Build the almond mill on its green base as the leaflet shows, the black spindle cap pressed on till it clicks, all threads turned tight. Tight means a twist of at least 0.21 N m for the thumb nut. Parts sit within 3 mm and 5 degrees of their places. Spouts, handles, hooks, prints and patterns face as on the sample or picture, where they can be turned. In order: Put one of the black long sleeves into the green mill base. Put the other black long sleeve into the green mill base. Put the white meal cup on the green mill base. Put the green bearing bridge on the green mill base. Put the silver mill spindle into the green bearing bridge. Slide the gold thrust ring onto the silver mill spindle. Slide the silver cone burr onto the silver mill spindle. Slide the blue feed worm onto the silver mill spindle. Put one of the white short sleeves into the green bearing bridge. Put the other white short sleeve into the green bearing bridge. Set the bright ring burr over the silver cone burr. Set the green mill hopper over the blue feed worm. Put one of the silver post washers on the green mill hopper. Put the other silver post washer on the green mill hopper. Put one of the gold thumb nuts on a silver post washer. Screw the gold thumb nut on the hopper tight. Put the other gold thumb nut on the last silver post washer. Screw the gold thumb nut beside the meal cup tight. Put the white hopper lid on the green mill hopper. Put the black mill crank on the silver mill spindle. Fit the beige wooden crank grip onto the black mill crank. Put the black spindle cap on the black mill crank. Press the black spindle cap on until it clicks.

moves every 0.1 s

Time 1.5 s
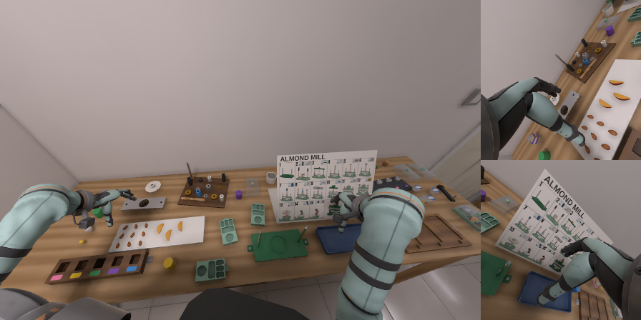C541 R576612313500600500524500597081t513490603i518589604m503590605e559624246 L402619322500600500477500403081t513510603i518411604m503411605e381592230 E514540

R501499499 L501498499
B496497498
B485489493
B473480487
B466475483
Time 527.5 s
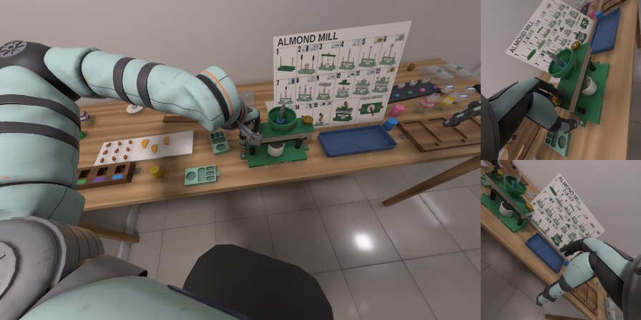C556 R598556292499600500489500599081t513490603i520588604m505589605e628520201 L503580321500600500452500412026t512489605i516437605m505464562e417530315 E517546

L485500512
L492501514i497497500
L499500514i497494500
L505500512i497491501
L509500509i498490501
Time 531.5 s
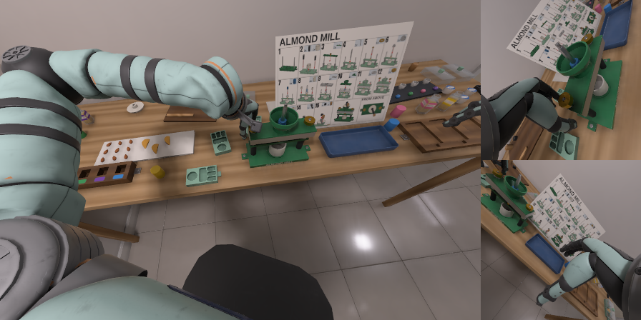C557 R598556292500600500489500599081t513490603i520588604m505589605e629519200 L505581328499600500454499411028t512488605i511432605m505464562e419532315 E517546

L510498490i500499500
L505498487i501502500
L500498485
L494498486i502506500
L490499489i501509500
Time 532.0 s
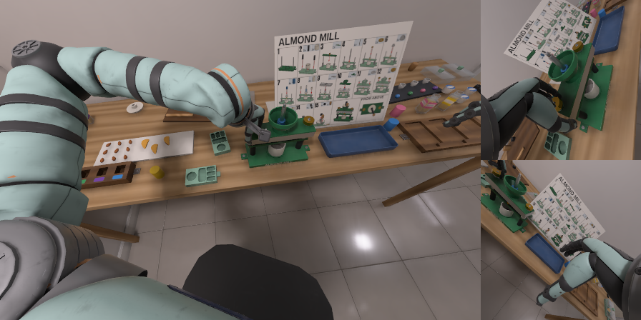C557 R598556292500600500489500599081t513490603i520588604m505589605e629519200 L507581323500600500453500412032t512489605i513424605m505464562e422531316 E517546

L486499493i500512500
L483499498i499514499
L482499505i497514499
L482500511i494514499
L486500516
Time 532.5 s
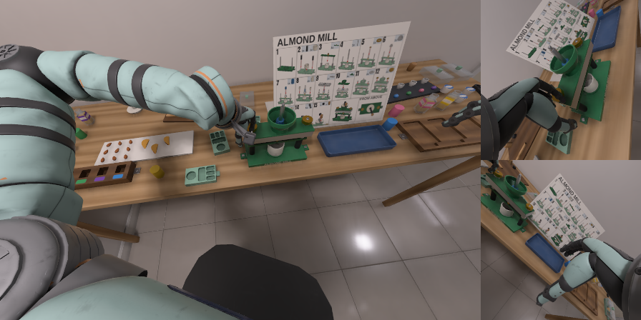C556 R598556292500600500489500599081t513490603i520588604m505589605e628520202 L501581323500600500452500412023t512489605i515443604m505464562e414531315 E517546

L495500516i496498500
L505500513i497494501
L510499508i498493501
L512498503i499491501
L513498499i500491500
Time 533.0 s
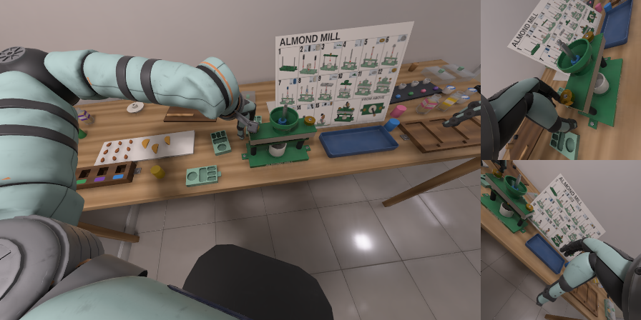C557 R598556292500600500489500599081t513490603i520588604m505589605e629519200 L503581329499600500454500411026t512488605i511436605m505464562e418532315 E517546

L513499493i501495500
L511499489
L505498487
L500498486i501503500
L497499490i501505500
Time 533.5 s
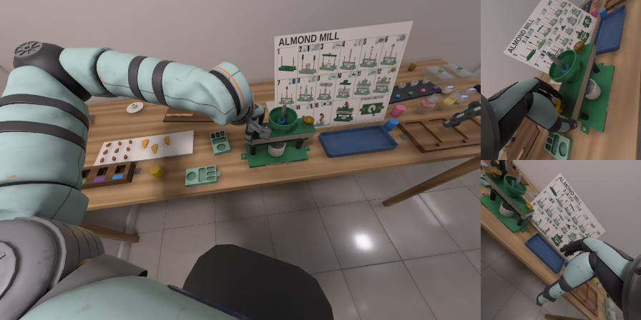C557 R598556292500600500489500599081t513490603i520588604m505589605e629519200 L507581324499600500453500412030t512488605i512427605m505464562e422531317 E517546

L497499496i501507500
Li500509500
Li500509500
Li499509500
Li499509499
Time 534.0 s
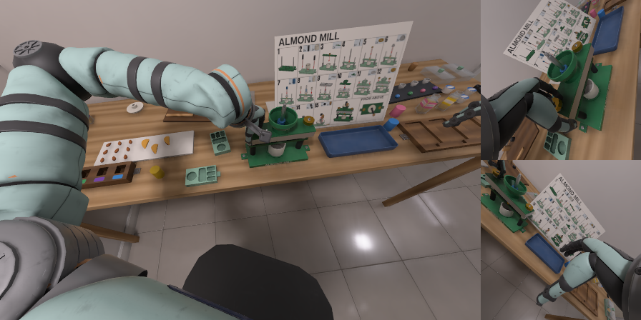C557 R598556292500600500489500599081t513490603i520588604m505589605e629519200 L507581323500600500453500412029t512489605i514431606m505464562e422531317 E517546

L496498499
L495497498500499499500i499507499
L494497497
L493498497
L492498497i498504500
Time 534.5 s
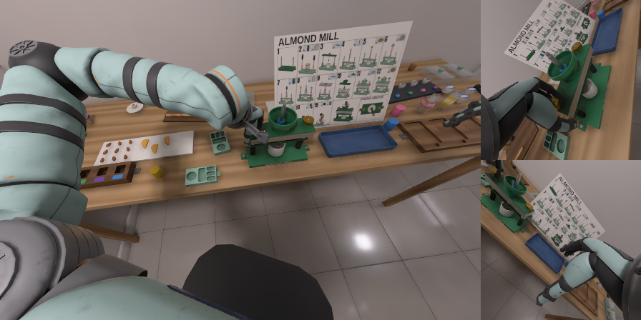C557 R598556292500600500489500599081t513490603i520588604m505589605e628519201 L506581322500600500453500412026t512488605i514436605m505464562e421531316 E517546

L491498497
L491499499i497500500
L492499500i497498500
L493499501i497495500
L493500501i498494500
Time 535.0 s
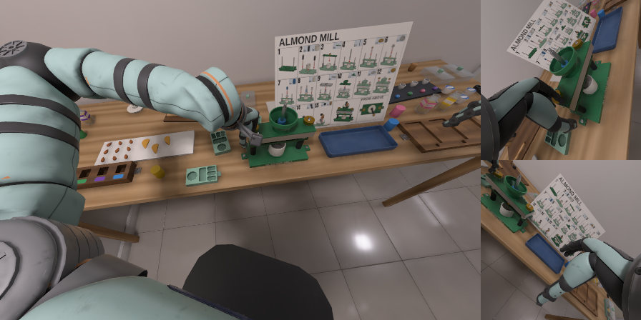C557 R598556292500600500489500599081t513490603i520588604m505589605e629520201 L503581321500600500453500412024t512488605i512440605m505464562e419530315 E517546

L492500502i498492500
L492499504i499492500
L493499505i499491500
L494499505i499490500
L496499506i499490500
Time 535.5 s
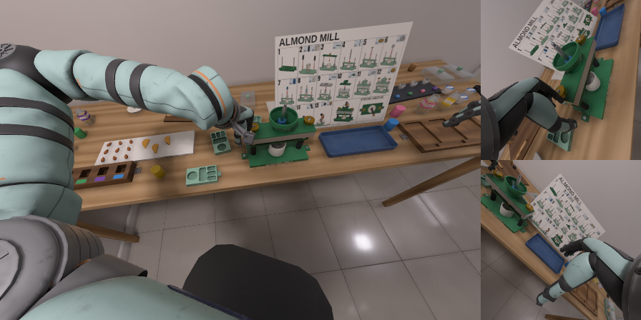C556 R598556292500600500489500599081t513490603i520588604m505589605e629520201 L500581322500600500453500412025t512488605i512437605m505464562e415531314 E517546

L498499506i499490500
L498499506i500489500
L499499507i500489500
L501499507i501490500
L502499506
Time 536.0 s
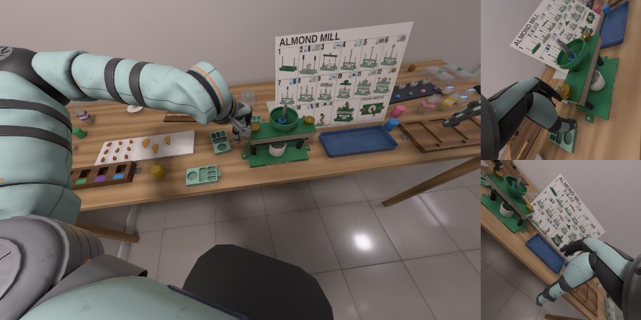C557 R598556292500600500489500599081t513490603i520588604m505589605e629520201 L500581326500600500454500411029t512488605i511431605m505464562e414531313 E517546

L502499505
L503499504i501496501
L503499503i501500501
L503498502i501505501
L504498501i500507500
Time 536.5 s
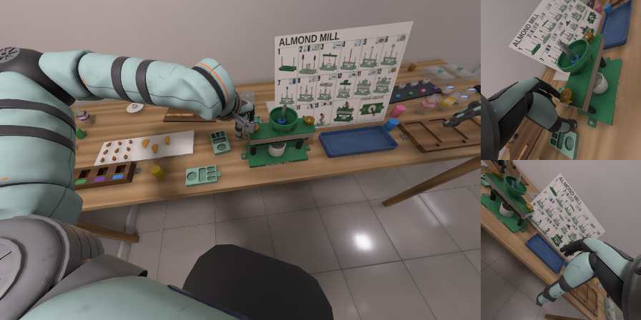C557 R598556292500600500489500599081t513490603i520588604m505589605e629519201 L501581328500600500454500411031t512488605i513427606m505464562e415532314 E517546

L504499501i500506500
L505499501i500505499
L505498499
L505498497i501503500
L505498496i501503500
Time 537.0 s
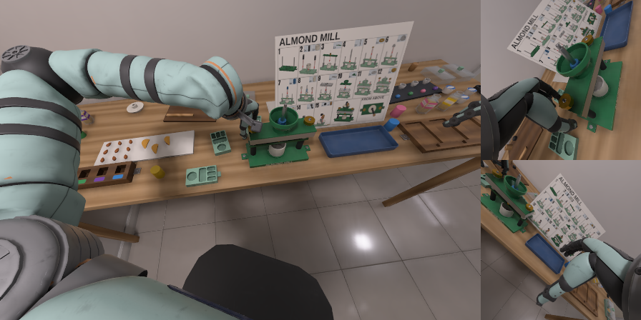C557 R598556292500600500489500599081t513490603i520588604m505589605e629519200 L504581328500600500454500411028t512489605i512432605m505464562e419532315 E517546

L505498495i502504500
L505498494i502505500
L505498494i502506500
L504498493i502507500
L502498492i502508500
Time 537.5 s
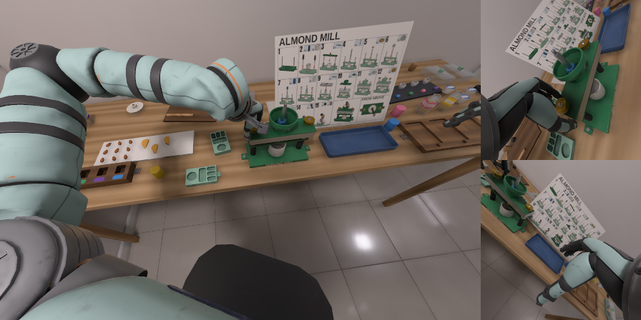C557 R598556291500600500489500599081t513490603i520588604m505589605e629519200 L507581327500600500454500411029t512488605i513430605m505464562e421531316 E517546

L501499492i501509500
L499499492
L497499492i500511499
L496499492i500512499
L495498493
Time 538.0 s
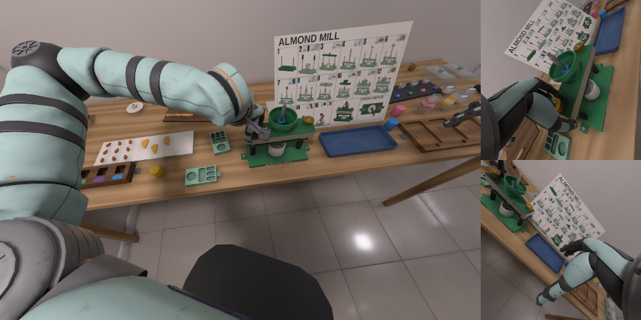C557 R598556291500600500489500599081t513490603i520588604m505589605e629519200 L507581323500600500453500412028t512488605i514431606m505464562e422531316 E517546

L493499494i499510499
L492499495i499511499
L499498499
hold
Li498508498
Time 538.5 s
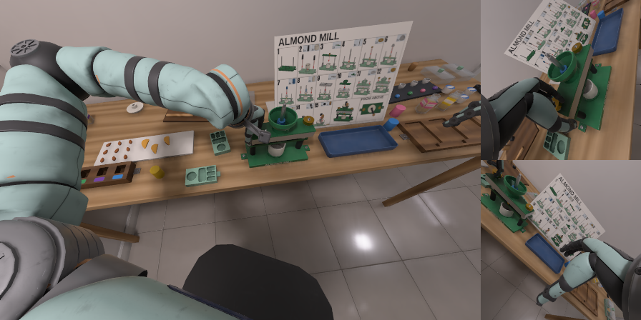C557 R598556292500600500489500599081t513490603i520588604m505589605e629519201 L507581322500600500453500412024t512488605i514440605m505464562e422531317 E517546

Li498502499
Li498498500
Li498495501
Li498493501
L500500499i499491501
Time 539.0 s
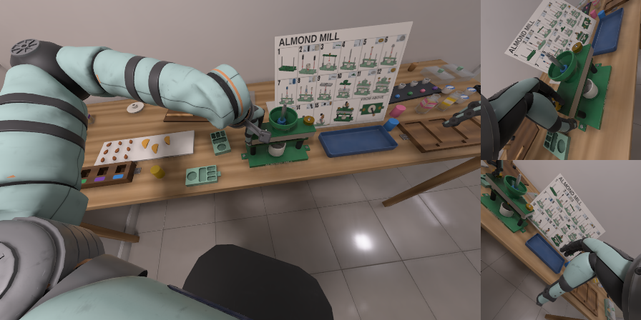C557 R598556292500600500489500599081t513490603i520588604m505589605e629520201 L507581322500600500453500411022t512488605i513443604m505464562e422531317 E517546

L504500500i499490501
L506500505500499500500t500499500
L503499514500496500500i499493501
L500499519500491500500i500498500
L498498513501487500500i501501500
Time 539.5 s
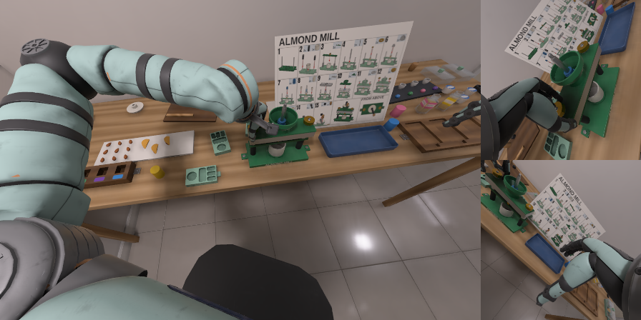C557 R598556292500600500489500599081t513490603i520588604m505589605e629519200 L509581327500600499460500408027t512488605i512432605m505464562e425531317 E517546

L497498504501484500500t500499500
L497498501500483500500
L497499501500483500500
L498499501501483500500i500501500
L498498501500483500500
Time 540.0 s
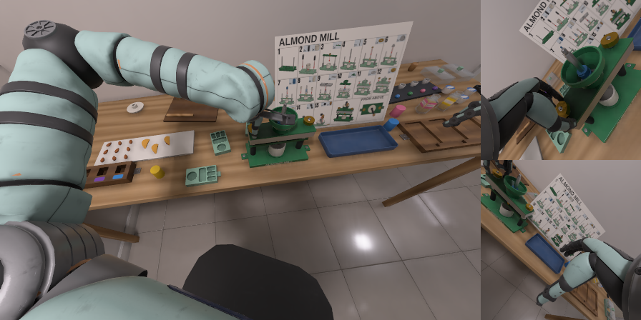C557 R598556292500600500489500599081t513490603i520588604m505589605e629519201 L508581330500600500491500400025t513487605i513434605m505464562e433525318 E517546

L497498501500484500500
L497498502500484500500
L497499501500484500500
L497499501500486500500
L498499500500490500500
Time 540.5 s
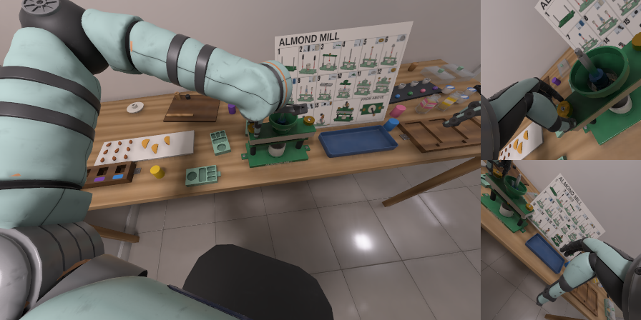C557 R598556292500600500489500599081t513490603i520588604m505589605e629519201 L507581331500600500521500402025t513487605i513435605m505464562e440519317 E517546

L498498500500494500500
L498498500500497500500
hold
L499499499
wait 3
L499498499
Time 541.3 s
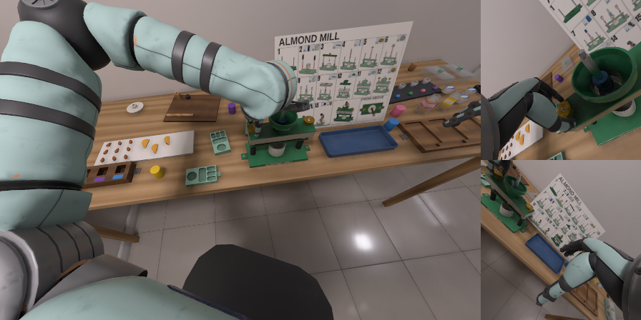C557 R598556292500600500489500599081t513490603i520588604m505589605e629519200 L507581331500600500527500404025t513487605i513435605m505464562e441518317 E517546

L498498499501501500500t500497500i500503500
Lt500495500i500505500
Li500505500
L499498499t500495500i500505500
Lt500496500i500505500
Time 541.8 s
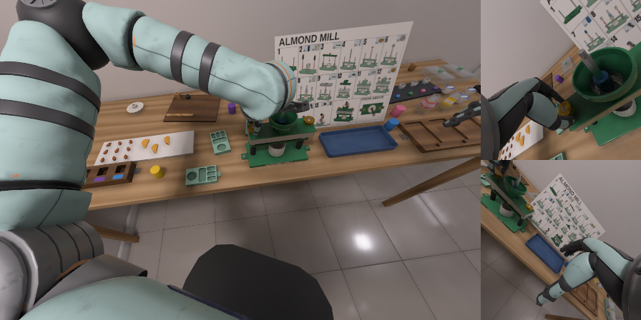C557 R598556292500600500489500599081t513490603i520588604m505589605e629519200 L507581331500600501526500404017t513482605i513440605m505464562e441518317 E517546

Lt500496500i500505500
Lt500501500i500505500
Lt501493499i501507499
Lt502481494i503518494m500500498
Lt503470489i505527488m500500497
Lt503469487i505529486
Lt502468487i505530486m500500497
Li506530486m500500497
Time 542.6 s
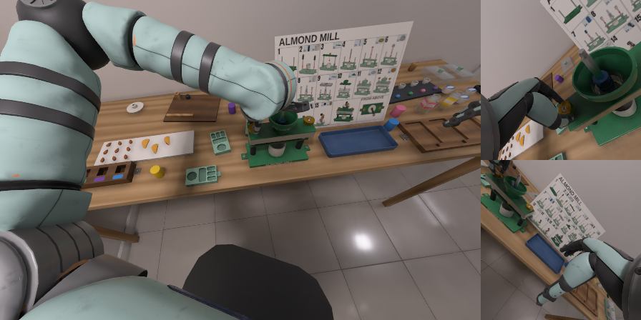C557 R598556292500600500489500599081t513490603i520588604m505589605e629519200 L507581331500600500526500404012t514479604i513444605m506464559e441518317 E517546

L499498500500500500500
Lm500500497
hold
hold
L499498499500505500500m500500498
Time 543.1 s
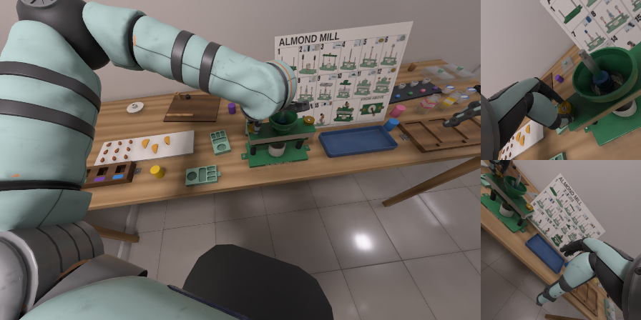C557 R598556292500600500489500599081t513490603i520588604m505589605e629519201 L507581331500600500525500403012t514479604i512444605m506464555e441518317 E517546

L499499499500524500500
L499499499500538500500
L498498500501527500500
Lt500469487m500499499
L500498499500502500500
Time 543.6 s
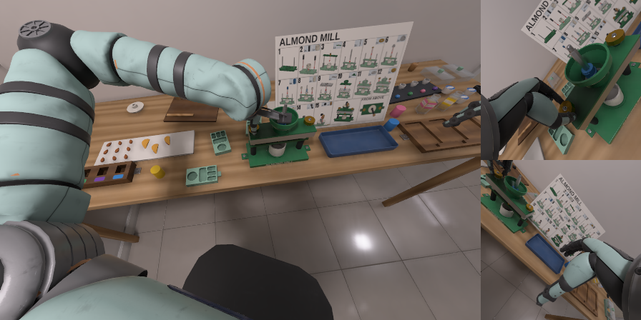C557 R598556292500600500489500599081t513490603i520588604m505589605e629519201 L507581331500600501487501401013t517479604i512445605m506463553e431526318 E517546

hold
hold
Lt496468487
hold
L500499499500510500500
L500499499500523500500
